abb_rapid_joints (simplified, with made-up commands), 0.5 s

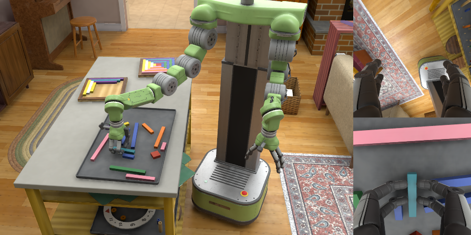R joints 17 43 24 35 135 127 -72, 646 -373 811, 0 0 -100, -98 -18 0, 15, tips 18 -15 131, 18 16 131, -18 16 130, -18 -16 131. L joints 8 -25 92 45 58 -146 129, 473 256 833, 0 1 -100, -19 -98 -1, 126, tips 18 74 147, 18 -74 147, -18 -74 147, -18 74 147. Torso joints 604. Base. Camera 1644 415 1848, -74 -36 -57, -43 90 -2
T_ROB_R: MoveAbsJ [17.2,43.2,24.2,34.6,134.7,127.1,-72.5], v10, fine, tool0;
T_ROB_R: g_MoveTo 15.3;
T_ROB_R: Set_thumb [18.4,-15.3,130.6];
T_ROB_R: Set_index [18.4,16.0,130.8];
T_ROB_R: Set_middle [-18.4,15.8,130.5];
T_ROB_R: Set_ring [-18.4,-15.8,130.6];
T_ROB_L: MoveAbsJ [8.4,-25.2,92.0,45.1,58.0,-145.6,128.6], v10, fine, tool0;
T_ROB_L: g_MoveTo 126.1;
T_ROB_L: Set_thumb [18.4,74.0,146.6];
T_ROB_L: Set_index [18.4,-74.1,146.5];
T_ROB_L: Set_middle [-18.4,-74.1,146.5];
T_ROB_L: Set_ring [-18.4,74.1,146.5];
Set_torso [604.5];
Set_base [0.0,0.0,0.0];

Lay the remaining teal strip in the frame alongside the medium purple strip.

T_ROB_R: MoveAbsJ [17.2,43.0,25.0,34.5,134.3,127.9,-73.0], v10, fine, tool0;
T_ROB_R: g_MoveTo 0.0;
T_ROB_R: Set_thumb [18.4,-13.3,128.8];
T_ROB_R: Set_index [18.4,9.9,128.4];
T_ROB_R: Set_middle [-18.4,10.6,128.1];
T_ROB_R: Set_ring [-18.4,-9.9,128.3];
Set_base [0.1,0.0,0.0];
